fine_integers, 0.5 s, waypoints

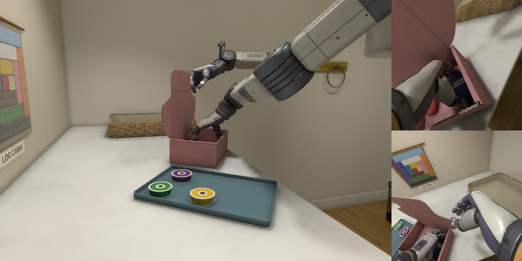R 688 -178 240, -10 76 -65, 99 14 0, 12, tips 15 34 124, 21 60 126, 4 60 126, -12 60 122, -27 62 109. L 593 -64 20, 2 0 -100, -99 -12 -2, 84, tips 15 3 125, 21 -97 126, 4 -96 125, -13 -97 122, -28 -97 106. Base. Camera 277 780 265, 39 -90 -20, -92 -40 1
68755,-17778,24036,-15655,-18026,-7297,1150,1500,3359,12400,2096,5994,12552,415,6025,12565,-1244,6018,12150,-2745,6249,10946,59315,-6442,2013,-23418,20752,-204,8437,1507,294,12452,2106,-9663,12553,371,-9624,12545,-1292,-9663,12185,-2764,-9721,10604,0,0,0

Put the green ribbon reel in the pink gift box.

68754,-17776,24041,-15656,-18027,-7294,1156,1513,3311,12394,2098,5990,12566,417,6035,12545,-1245,6012,12153,-2713,6283,10948,59188,-5970,9975,-23418,20752,-202,8427,1516,271,12456,2098,-9639,12554,379,-9576,12541,-1278,-9643,12181,-2761,-9763,10597,0,2,0
